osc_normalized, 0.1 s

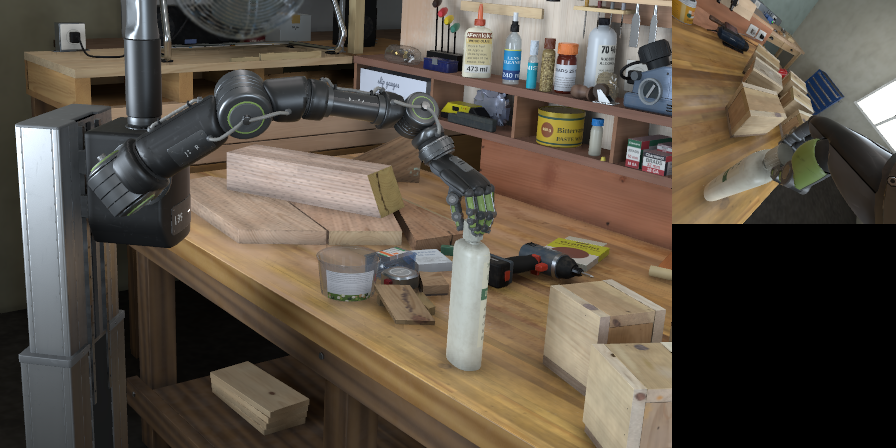R 658 -29 263, 2 -3 -100, 93 -37 3, 26, tips 15 32 113, 24 76 114, 6 73 115, -11 71 112, -28 71 99. Camera 700 -1643 731, -17 94 -29, 98 18 3

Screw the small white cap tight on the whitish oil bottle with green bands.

[-0.004, 0.010, 0.005, 0.005, 0.001, -0.101, 0.74, -0.016, -0.070, 0.032, 0.004, 0.023, 0.005, 0.000, 0.035, 0.006, 0.000, 0.000, 0.000, 0.000, 0.000, 0.000]
